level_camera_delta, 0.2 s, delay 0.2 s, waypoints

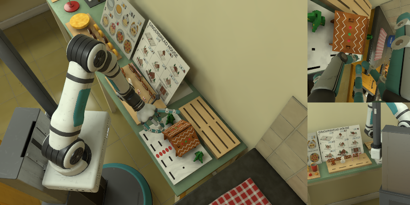R -33 1191 550, 62 66 -43, -24 -37 -90, 16, tips 0 -16 146, 113 -36 129, 9 13 146, -9 13 147, -110 -36 132. Base. Camera 1370, -5 86 50, 100 6 0

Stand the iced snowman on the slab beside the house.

R478501543523550489501t500501500i501500500m500500500r500500500l497499496 B501500500
